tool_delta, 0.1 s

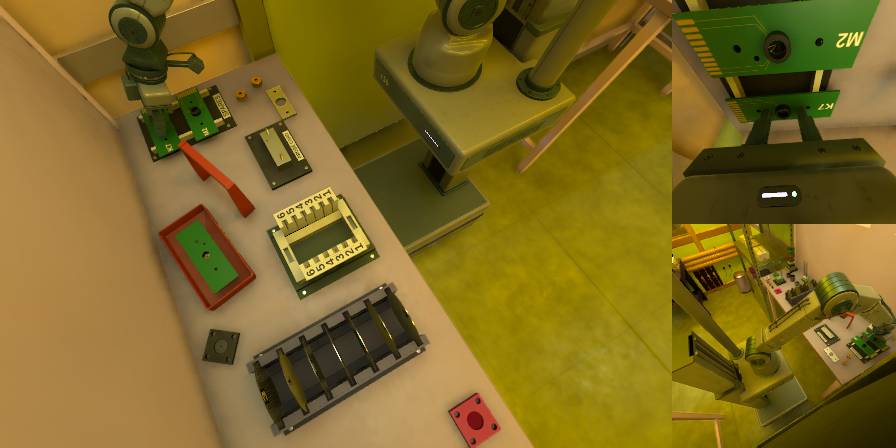R -414 554 468, -35 92 -19, 50 1 -87, 38. Base. Camera 1440, -3 93 37, 100 4 0

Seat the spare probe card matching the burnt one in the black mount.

R500500500500500500462
